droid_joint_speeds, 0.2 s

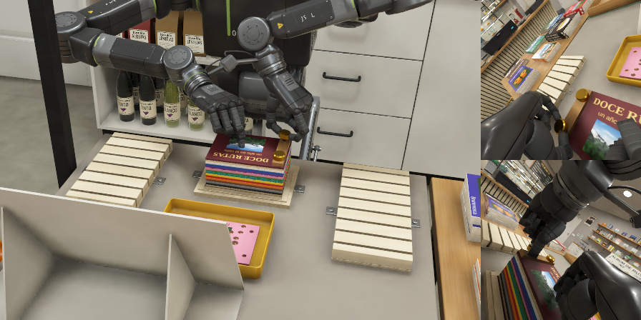R joints 88 36 -90 118 -160 36 -116, 499 60 884, 36 43 -83, 53 64 56, 0, tips 21 44 80, 17 49 125, 6 43 74, -10 40 66, -23 39 60. L joints 127 24 -116 113 87 -98 144, 463 151 889, 0 0 -100, -47 -88 0, 10, tips 18 -29 106, 18 -64 108, 6 -45 62, -10 -43 56, -22 -42 51. Torso joints 182. Camera 1547 304 1531, -82 -19 -54, -24 97 2

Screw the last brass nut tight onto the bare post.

[0.00, 0.00, 0.00, 0.00, 0.00, 0.00, 0.00, 1.00, 0.000, 0.000, 0.000, 0.001, -0.005, -0.001, 0.000, 0.000, 0.000, 0.000, 0.000, 0.000, 0.000, 0.000, 0.000, -0.03, 0.00, -0.02, 0.00, -0.03, 0.02, 0.02, 1.00, 0.000, 0.000, 0.000, 0.000, 0.000, 0.000, 0.000, 0.000, 0.000, 0.000, 0.000, 0.000, 0.000, 0.000, 0.000, 0.000]
